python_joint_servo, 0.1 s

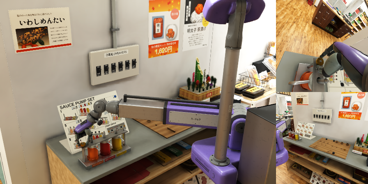R joints -57 91 210 15 -58 -27, 434 690 142, 1 -1 -100, 18 98 -1, 11, tips 15 25 122, 19 70 123, 7 33 71, -8 28 66, -17 31 57. Torso joints 630. Base. Camera -859 899 925, 86 -35 -36, -38 -92 0
arm.servo_j([-0.992, 1.592, 0.210, 0.268, -1.008, -0.474])
arm.gripper.move(0.011)
arm.move_thumb(0.015, 0.025, 0.122)
arm.move_index(0.019, 0.070, 0.123)
arm.move_middle(0.007, 0.033, 0.071)
arm.move_ring(-0.008, 0.028, 0.066)
arm.move_little(-0.017, 0.031, 0.057)
torso.move(0.630)
base.move(0.000, 0.000, 0.000)

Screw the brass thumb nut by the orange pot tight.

arm.servo_j([-0.970, 1.591, 0.220, 0.380, -1.056, -0.664])
arm.gripper.move(0.018)
arm.move_thumb(0.015, 0.022, 0.122)
arm.move_index(0.016, 0.073, 0.123)
arm.move_middle(0.007, 0.035, 0.079)
arm.move_ring(-0.008, 0.030, 0.072)
arm.move_little(-0.018, 0.031, 0.064)
